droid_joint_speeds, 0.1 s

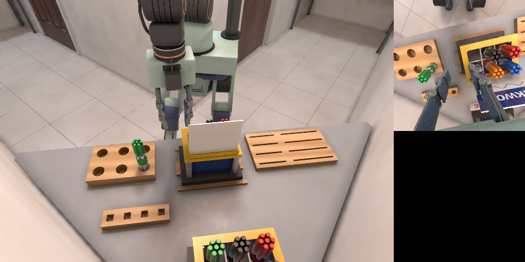R joints 9 17 12 110 -4 54 -12, 469 9 211, 0 0 -100, -29 96 0, 44. Torso joints 362. Base. Camera 886 119 625, -68 -9 -73, -13 99 0

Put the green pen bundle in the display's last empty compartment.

[0.35, 0.20, 0.02, -0.23, -0.02, 0.06, -1.03, 0.68, 0.000, 0.000, 0.000, 0.00]
